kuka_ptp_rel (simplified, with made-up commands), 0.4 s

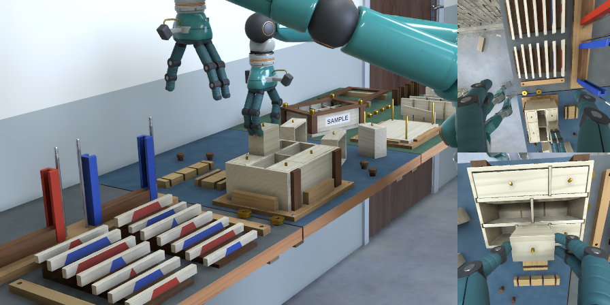R joints 125 26 -77 53 99 -95 -21, 596 23 170, -1 0 -100, 26 97 0, 64, tips 0 -42 145, 12 39 147, -12 39 147. L joints 136 62 -91 40 -75 109 -16, 620 364 328, 0 0 -100, 91 -41 0, 126, tips 0 75 145, 12 -74 147, -12 -74 147. Torso joints 391. Base. Camera 24 1688 598, 36 -89 -27, -93 -36 -5

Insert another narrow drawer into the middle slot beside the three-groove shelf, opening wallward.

R: PTP_REL {A1 -3.70, A2 -0.28, A3 -0.47, A4 1.88, A5 -2.28, A6 3.14, A7 0.91}
R: GRIP(49.5)
L: PTP_REL {A1 0.01, A2 0.07, A3 0.01, A4 0.11, A5 0.01, A6 -0.01, A7 0.05}
